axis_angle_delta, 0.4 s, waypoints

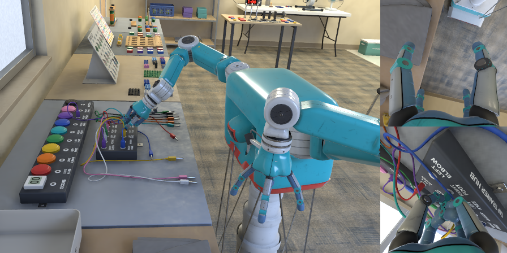R 491 -349 848, 68 -6 -73, 8 100 -1, 8, tips 0 -7 122, -12 0 96, 0 15 124, 18 0 76. L 234 457 1026, 0 0 -100, -50 -87 0, 126, tips 0 73 123, 73 0 123, 0 -73 123, -73 0 123. Base. Camera 577 1105 1506, -22 -89 -41, -98 21 6

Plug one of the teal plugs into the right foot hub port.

right position: -0.1 0.1 -0.1; rotation: 0.48 -0.59 0.65 0.7; gripper: 0.0; thumb: 0.0 2.4 -2.0; index: -0.6 0.0 -1.2; middle: 0.0 -2.4 -1.5; ring: 0.0 0.0 0.4
left position: 0.0 0.1 -0.1; rotation: -0.96 -0.25 0.10 0.1
base: 0.0 0.0 0.0
